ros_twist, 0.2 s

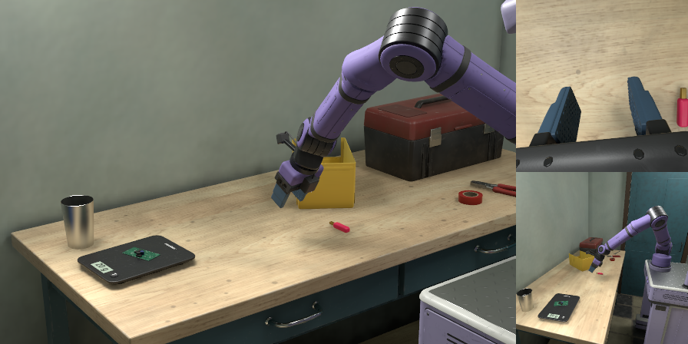R 807 250 104, 50 5 -86, 12 -99 1, 54. Camera -726 1382 793, 78 -54 -31, -57 -82 -2

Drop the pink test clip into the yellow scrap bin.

twist: {linear: {x: -0.052, y: -0.228, z: -0.018}, angular: {x: 0.01, y: -0.01, z: -0.18}}
gripper: {position: 0.054}
